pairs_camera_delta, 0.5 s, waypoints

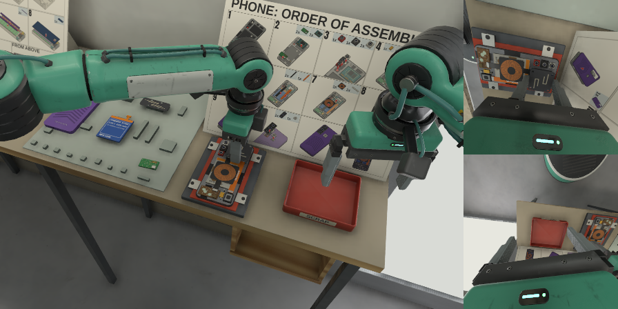R 207 38 541, -5 64 76, -100 -4 -2, 110. L 17 -15 742, -4 65 76, 32 -71 62, 49. Camera 594, 5 -64 -77

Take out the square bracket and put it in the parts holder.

R: position x=+0 y=+0 z=-1 rotation rx=+0.1 ry=+0.0 rz=+0.0 | L: position x=-31 y=-32 z=-11 rotation rx=+0.0 ry=+0.0 rz=+0.0 grip=-10
